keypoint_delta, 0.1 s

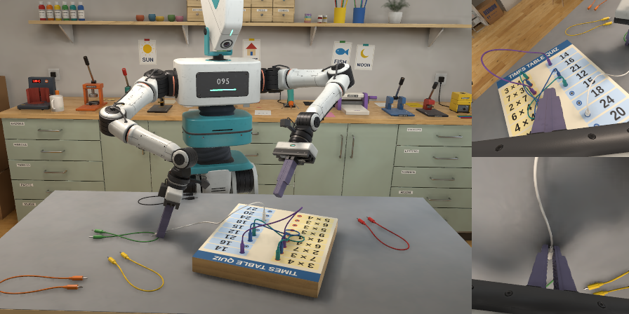R -231 645 1233, -32 95 -3, 8 0 -100, 10. L 131 489 1194, -39 69 -60, -73 16 66, 0. Base. Camera 660, 0 30 95, 100 -1 0

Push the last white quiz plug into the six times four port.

R500501500501499490499499510 L504542474493485487497490491 B500500500
